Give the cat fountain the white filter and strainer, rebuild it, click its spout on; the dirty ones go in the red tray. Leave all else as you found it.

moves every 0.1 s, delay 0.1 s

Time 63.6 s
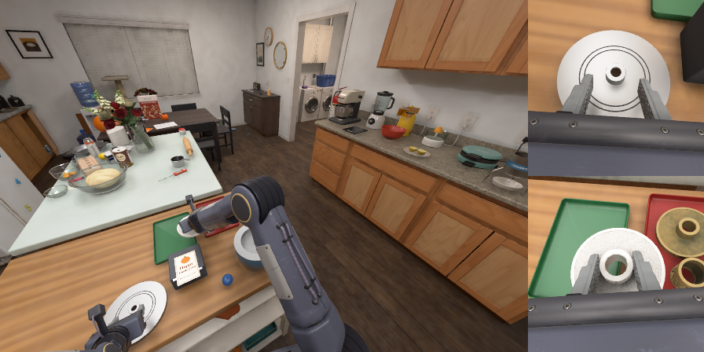C533 R421653392452566559577500563040e495564324 L394667312464566565587500549056e396555254

R555486488500507500500e542478494
R555485487500507500500
R554485487500507500500
R554485487499507500500
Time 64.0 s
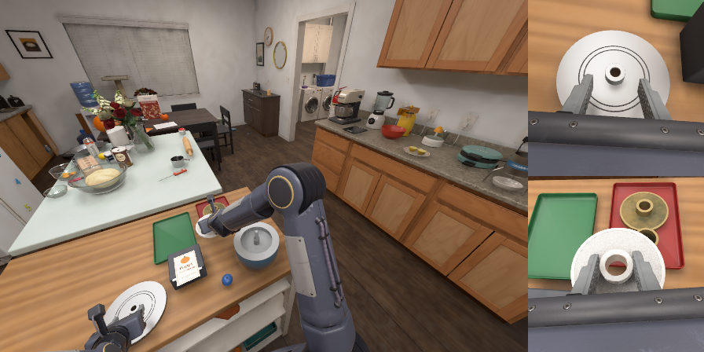C533 R447645386459565564584500554040e518551320 L394667312464566565587500549056e396555254

R554485487499507500500
R555484488500507500500
R553484488500507499500
R554485488500508499500
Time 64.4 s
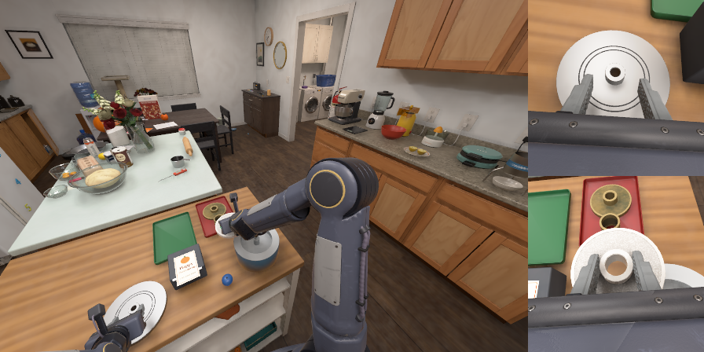C533 R467640381465565567589500546040e530545312 L394667312464566565587500549056e396555254

R553486487500507500500
R546492489500506500500
R535501492500505500500
R521518496500503499500
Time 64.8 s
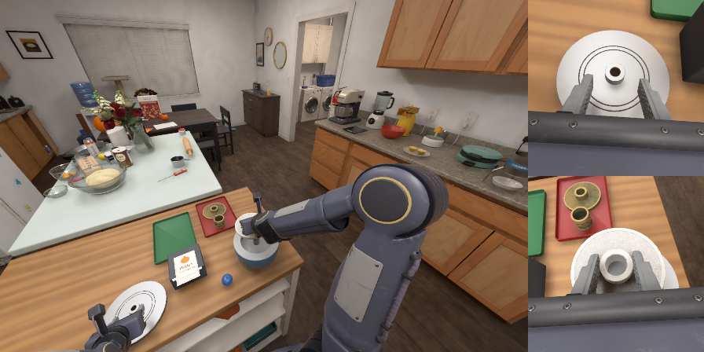C533 R489636376472566570593500537040e546541299 L393667312464566565587500549056e395555254

R508531499
R501535499
R499528499
R500516498
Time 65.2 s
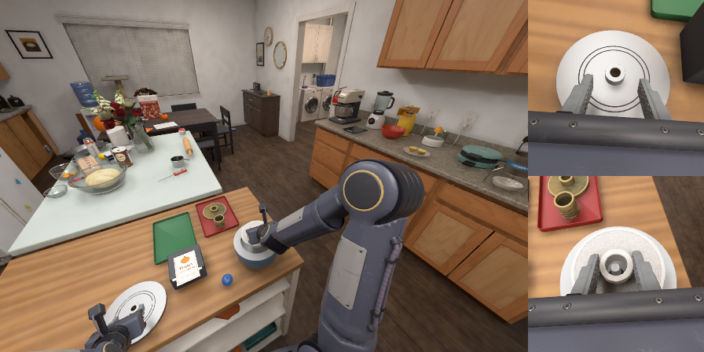C533 R491648375473566570593500536040e543544307 L393667312464566565587500549056e396555254

R501505498500500501500
hold
hold
hold
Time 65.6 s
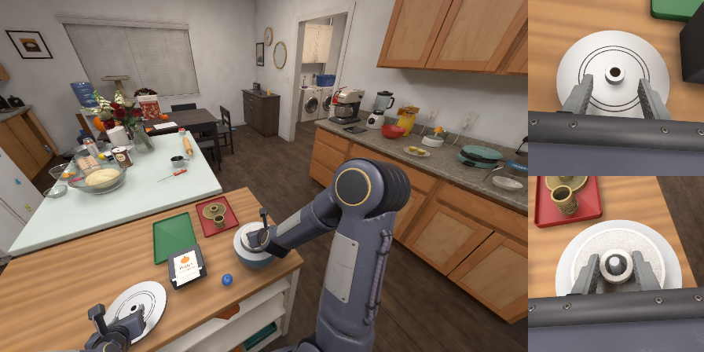C533 R491651375472566570593500536040e542546312 L393667312464566565587500549056e396555254

R499500499
R499501499
R500503499
R500504499
R500505499
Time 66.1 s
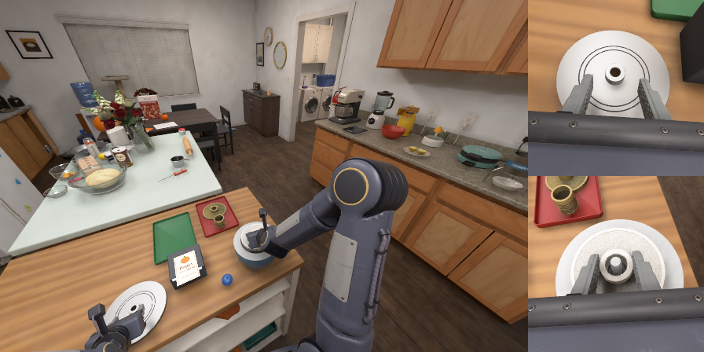C533 R490652375473566570593500536040e541546313 L393667312464566565587500549056e396555254

R501505499
R501505499
R500504499
R500504499
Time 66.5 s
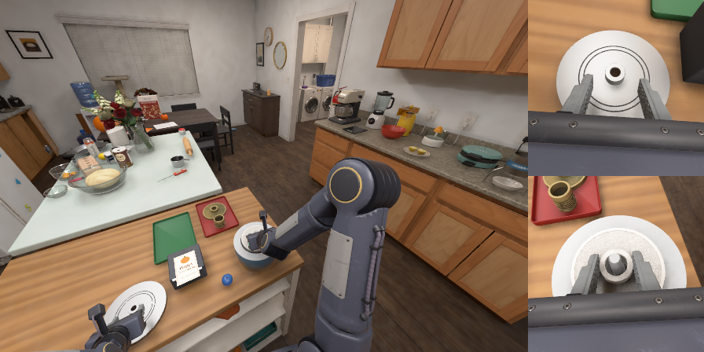C533 R490654375473566570593500536040e541547315 L393667312464566565587500549056e396555254

R501505499
R501505499
R500505499
R500505499
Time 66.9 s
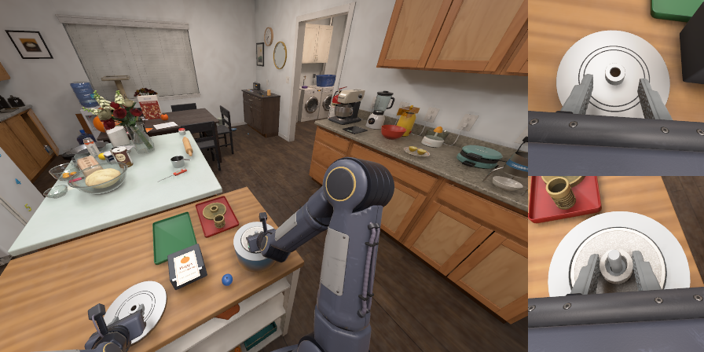C533 R490656375473566570593500536040e540549317 L393667312464566565587500549056e396555254

R500504499
R501504499
R501504499
R501503499
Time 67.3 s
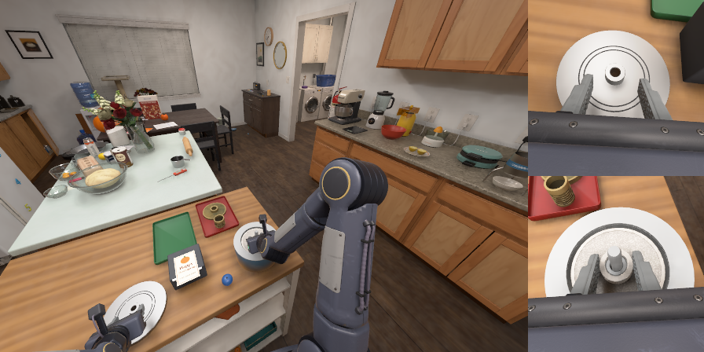C533 R490659375473566570593500536040e539550320 L393667312464566565587500549056e396555254

hold
R500499499
hold
R500499499500500500526 L500501500
L496505507
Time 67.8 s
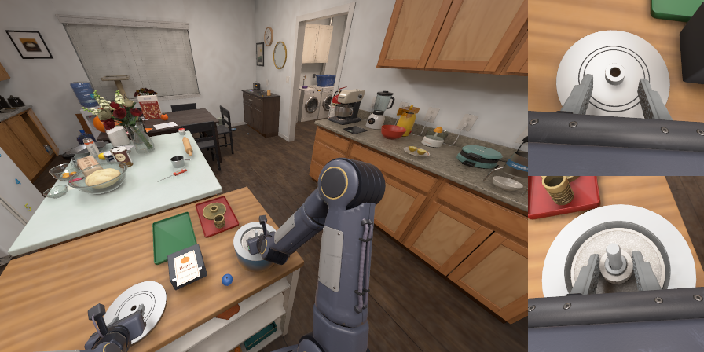C533 R490659375473566570593500536040e539551321 L393667312464566565587500549056e396555254

L491510514
L489516518
L490518517501499500460
L494514510501499500460
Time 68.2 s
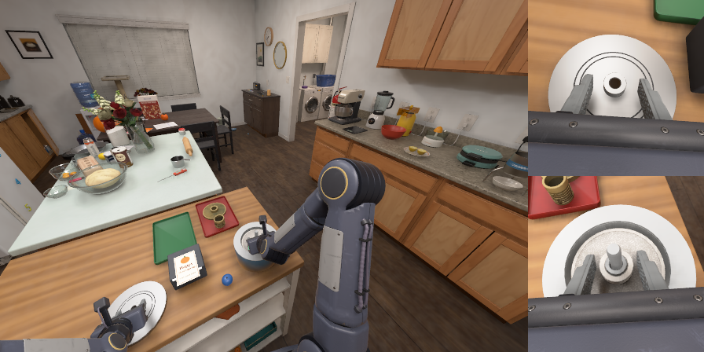C533 R490659375473566570593500536065e539551320 L389674319463566565587500549056e392562261

L498507502500500500460
L501502499
L501500499500500500460
L501500499500500500468
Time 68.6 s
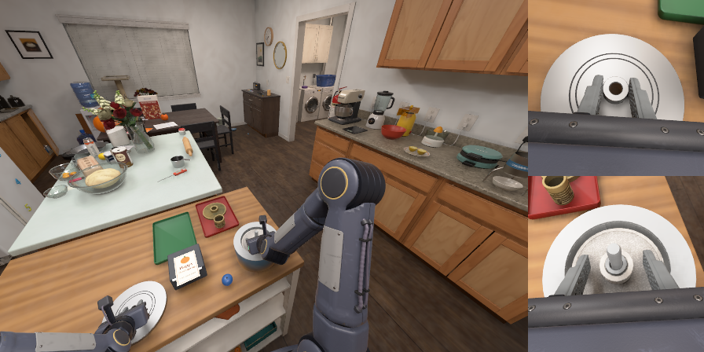C533 R490659375473566570593500536066e539551321 L389676320463566565587500549031e391564263

hold
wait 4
R500488499 L501487499
R501475500 L501473499
R505462501501501500500 L502457500
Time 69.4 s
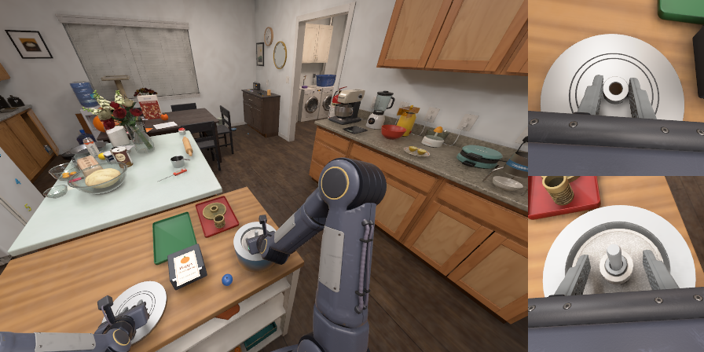C533 R490656375473566570593500536066e541548315 L389672320463566565587500549031e394559258

R511456505501502500500 L504449502501501501500e532462462
R521459513500504500500 L512447506500503500500e536465462
R531470520500506500500 L521452511500505500500e533473468
R538482526500507500500 L531462518500507500500e527483481
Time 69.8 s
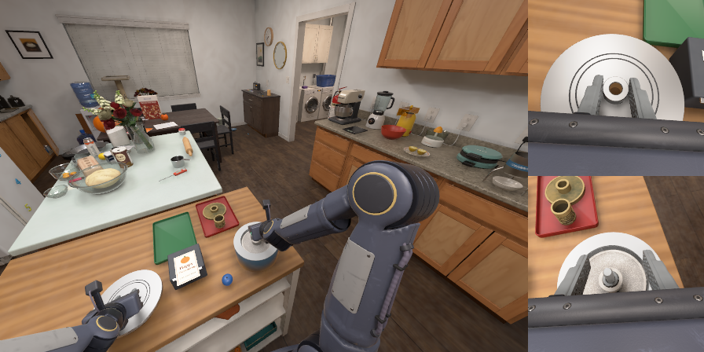C533 R497640379476565572595500532066e547542300 L392652322465566566588500547031e407545243

R544492529501509500500 L540472524500509500500
R545497530501509500500 L546483526501511500500
R546499529501509500500 L549490527501512500500
R545499528501509500500 L549495526500512500500
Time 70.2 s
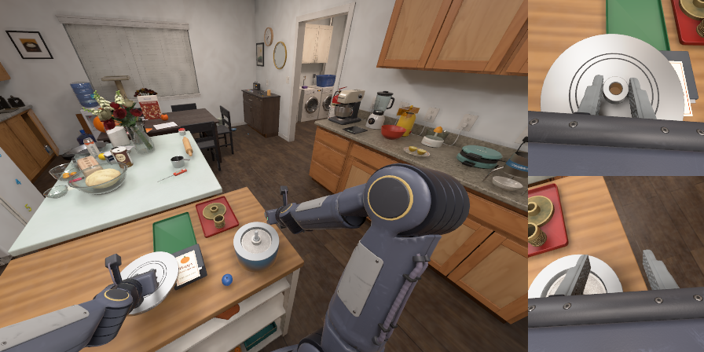C533 R513637390484565574598500522066e549542299 L407642331473566570593500536031e413542242

R542498526501509500500 L549495526500512500500
R535498522501507500500 L549495526501511500500
R527498516500505500500 L551495526501512500500
R514499508500503500500 L550495526500512500500
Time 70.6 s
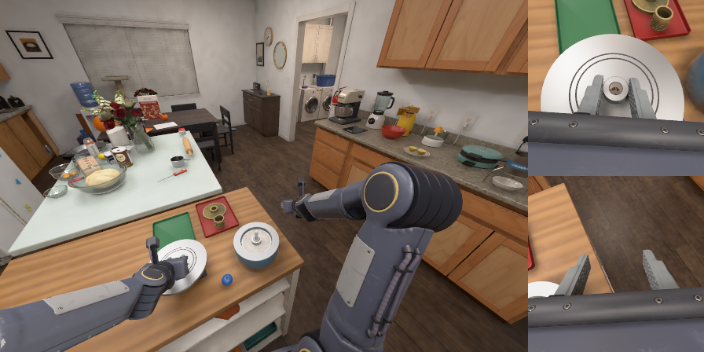C533 R532636402493564576600500509066e550544303 L431640344487566574599500517031e420543253

L550495526500512500500e522503521
L550495526500512500500e524504521
L548495525501512500500e523505520
L548494525501512499500e524506519
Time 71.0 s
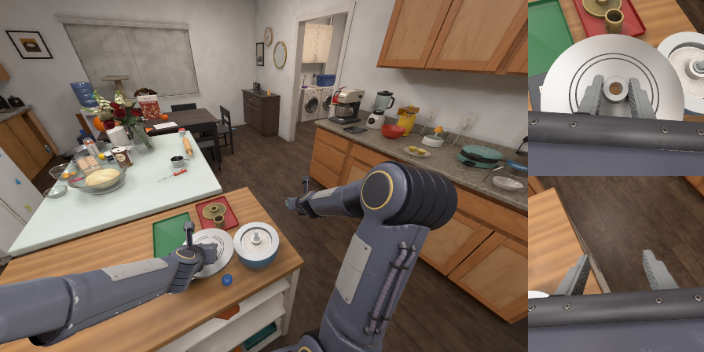C533 R534636403494564576600500507066e550544304 L453639355500566575600500499031e430545262

L548495525500512499500e526507518
L548495525500512500500
L549494525501511500500
L548494524501511500500
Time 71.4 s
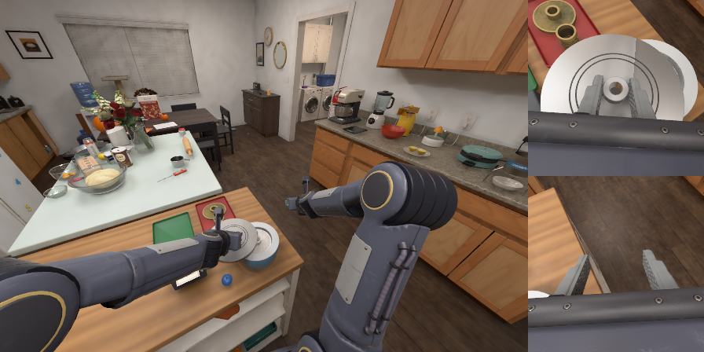C533 R534636403495564576600500507066e550544303 L472638365512566574599500484031e439547268

L543496522500510500500
L529503516500507500500
L516510508501505499500
L507508502
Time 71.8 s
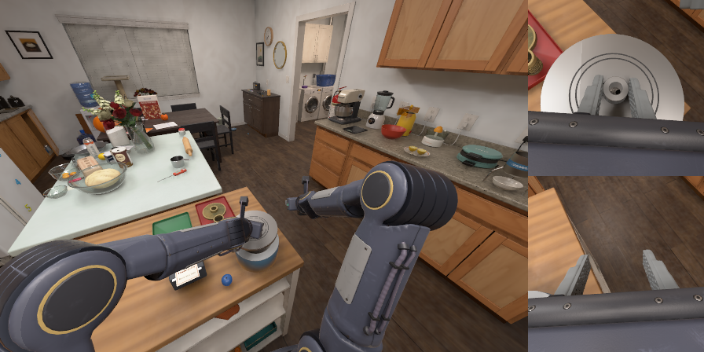C533 R534636403495564576600500507066e550544303 L490637374522567571595500470031e441554278

R500498498
hold
hold
L499499498
